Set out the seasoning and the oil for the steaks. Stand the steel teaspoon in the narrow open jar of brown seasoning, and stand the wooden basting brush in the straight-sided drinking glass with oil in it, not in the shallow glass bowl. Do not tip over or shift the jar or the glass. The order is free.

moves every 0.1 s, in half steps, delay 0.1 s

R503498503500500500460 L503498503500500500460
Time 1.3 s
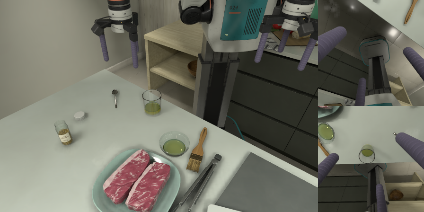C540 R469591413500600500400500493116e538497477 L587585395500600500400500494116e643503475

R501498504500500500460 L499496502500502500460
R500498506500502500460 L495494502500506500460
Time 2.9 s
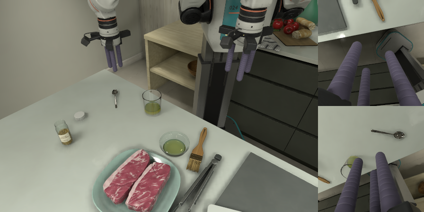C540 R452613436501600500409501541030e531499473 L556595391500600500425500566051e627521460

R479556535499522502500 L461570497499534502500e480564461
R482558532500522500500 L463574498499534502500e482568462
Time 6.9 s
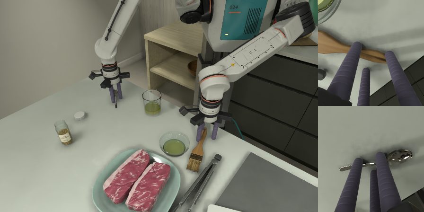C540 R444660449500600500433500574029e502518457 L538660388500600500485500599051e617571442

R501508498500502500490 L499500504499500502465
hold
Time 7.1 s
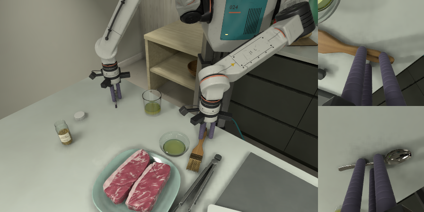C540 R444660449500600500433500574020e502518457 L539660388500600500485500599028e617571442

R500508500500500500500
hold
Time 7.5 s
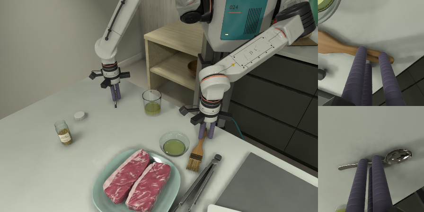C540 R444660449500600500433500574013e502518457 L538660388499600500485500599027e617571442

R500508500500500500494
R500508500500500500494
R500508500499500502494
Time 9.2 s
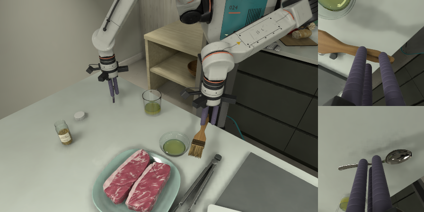C540 R443651447501600496432504573012e505512461 L539640389500600501482499598027e620560443

R488440475481496493500 L516422546516478497500
R485442469479496495500e480478544 L517424555518474496500
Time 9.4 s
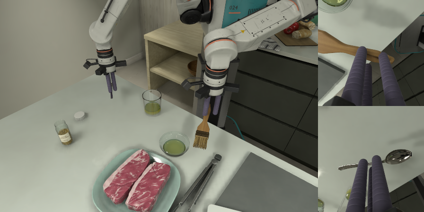C540 R442644444503599489431510572012e506508467 L540631393500600505475495597027e621555444

R485444465479494495500e479482541 L512428562521472495500
R484444461477494494500e471488545 L510430563522470497500
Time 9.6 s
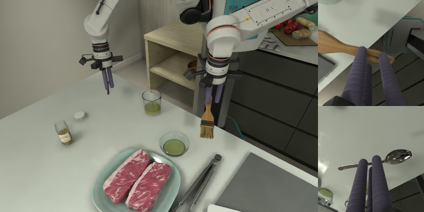C540 R440638441505598481430517569012e504505472 L542623400501599512465489593027e624549445

R481448457477494494500e470494538 L503434563522470499500
R479452457477494494500e475504517 L497438563522470499500
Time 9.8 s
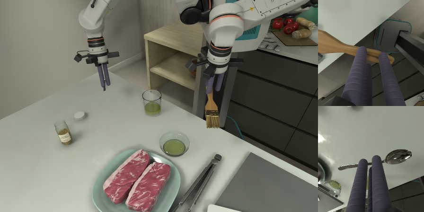C540 R438632436508596473429525566012e501503478 L542616406500598520455482587027e625544446

R480458455475494491500e478512496 L491442561523470500500
R479462452475494491500e468514501 L485446560523472502500
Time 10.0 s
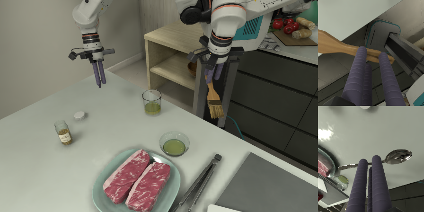C540 R435627431511593465428532562012e499503480 L541609413497596527445476580027e627540447

R479468452475494491500e459516507 L480452557522472504500
R477474456475494491500e459522503 L477458553521470505500
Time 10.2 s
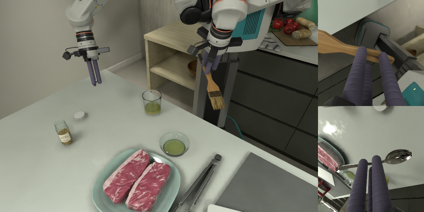C540 R433624426514590459428538558012e496504481 L540604418494594533439471574027e628538448

R477480456477494494500e459526496 L472466550521470505500
R480482455477496494500e457528496 L467472546519470507500
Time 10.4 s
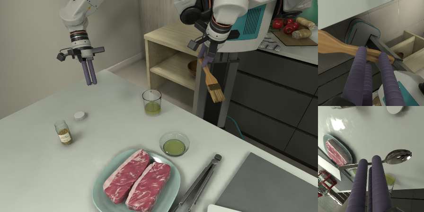C540 R430620420519584450428547551012e492506481 L536599425487591540430463561027e630535449

R480484455475496491500e449530506 L461474539518470509500
R480486455475494491500e442534514 L458474536518470509500
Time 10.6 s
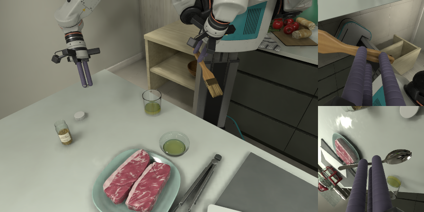C540 R428619416522580445428552547012e488509481 L533597428482588544426459553027e631534449

R478484454476494490500e444540508 L450474533518470510500
R477484456478494490500e450544497 L445474530517470512500
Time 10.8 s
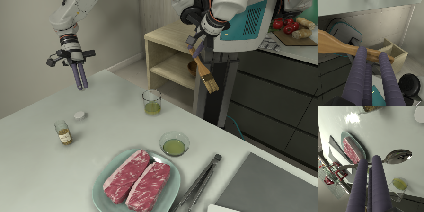C540 R425618409527573437430560538012e482512482 L527593433472583548421452537027e632534449

R480486455477494492500e449546501 L443476523516470514500
R482486455475496491500e445550511 L439476517516470514500
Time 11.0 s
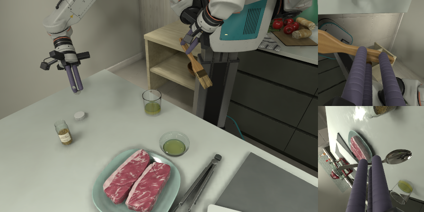C540 R422616404531566432431565532012e477516482 L520591436463579549419446525027e632533449

R481486457476496490500 L433476515516470514500
R479488459478494490500 L430478513514470515500
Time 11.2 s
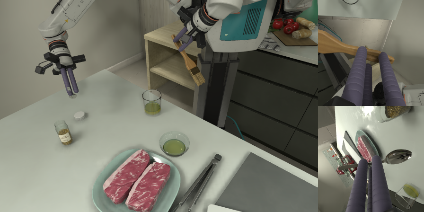C540 R420615398535559427433570524012e471521484 L513588437453573550420441512027e632534449

R479490459478494490500 L425478508511470517500
R480492459477496488500 L422482504511470517500
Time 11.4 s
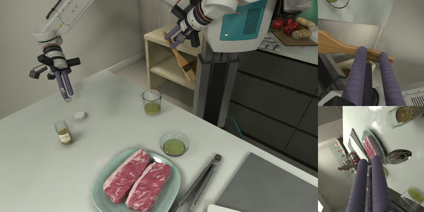C540 R418614394538553424435573518012e466527485 L507586438446569548422438503027e630534449

R482496460477496488500 L419494501510470519500
R483500464479496488500 L418508497510470520500
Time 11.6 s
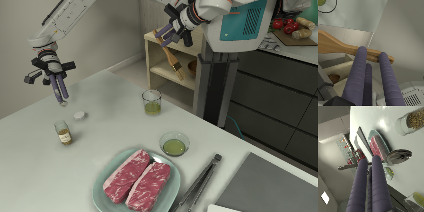C540 R415614388543542420439579509012e460535487 L495584438435562544427432488027e628535450

R487502472480496491500 L420524491508470520500e470538489
R491502478480496491500 L426534487507470517500e470544489
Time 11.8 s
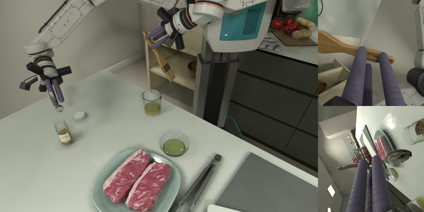C540 R412614384547534419442582501012e455543487 L486586438426556538434428478027e625537450

R495502483484496490500 L438536484507472517500
R498502495487498493500 L451534483503476516500
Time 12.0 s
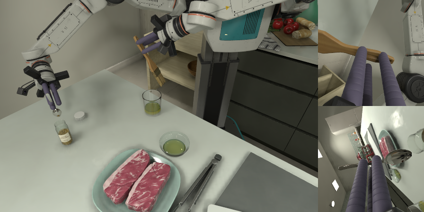C540 R411615382549527417445584495012e452551488 L478590436419550531441425469027e622541449

R500498500492500497500 L470522488500482511500
R503496503496500499500 L485512495500490506500
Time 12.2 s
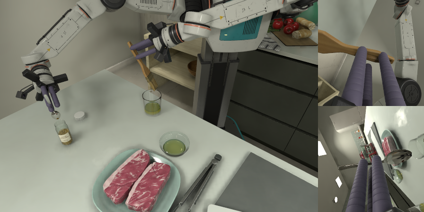C540 R410616381550523417447584491012e450557488 L472594434415545526448423463027e620545447

L496504499501496504500
R505496504498500499500 L502500501499498502500
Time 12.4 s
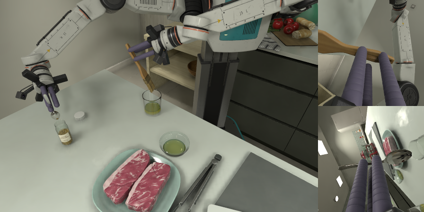C540 R410616381551522416447585490012e450558488 L471595433413544523450422461027e620547447

hold
hold
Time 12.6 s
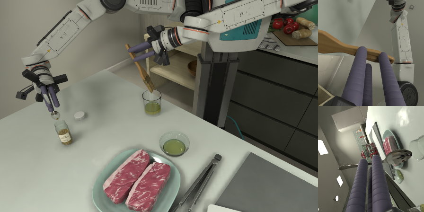C540 R410616381551521416448585490012e449559488 L471595433413543522451422461027e620547447

R505496504
hold
